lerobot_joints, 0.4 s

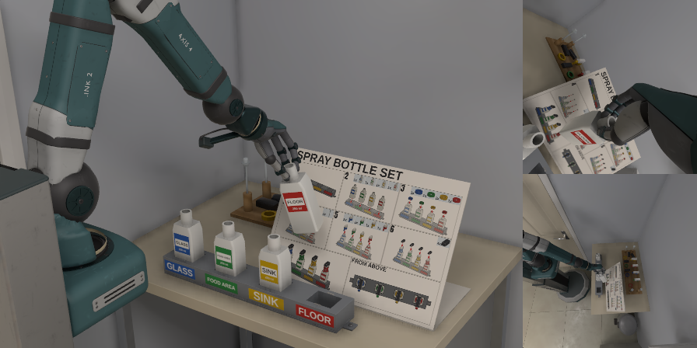R joints 11 11 133 -14 -30, 550 -95 291, 23 -35 -91, 96 23 15, 16, tips 15 29 124, 24 58 125, 6 62 126. Torso joints 743. Base. Camera -677 -945 889, 74 56 -38, 59 -81 -4
{"j1.pos": 10.6, "j2.pos": 11.0, "j3.pos": 132.6, "j4.pos": -14.3, "j5.pos": -30.0, "grip.pos": 17, "thumb_x.pos": 15.1, "thumb_y.pos": 29.3, "thumb_z.pos": 124.0, "index_x.pos": 24.1, "index_y.pos": 58.1, "index_z.pos": 125.0, "middle_x.pos": 5.9, "middle_y.pos": 62.5, "middle_z.pos": 125.7, "t1.pos": 743.2, "forward.pos": 0.0, "left.pos": 0.0, "turn_left.pos": 0.0}

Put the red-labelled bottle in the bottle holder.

{"j1.pos": 20.7, "j2.pos": 15.5, "j3.pos": 129.7, "j4.pos": -9.8, "j5.pos": -27.0, "grip.pos": 1, "thumb_x.pos": 16.1, "thumb_y.pos": 49.9, "thumb_z.pos": 117.1, "index_x.pos": 21.8, "index_y.pos": 50.8, "index_z.pos": 122.5, "middle_x.pos": 5.3, "middle_y.pos": 51.1, "middle_z.pos": 120.9, "t1.pos": 743.2, "forward.pos": -0.1, "left.pos": 0.0, "turn_left.pos": 0.0}
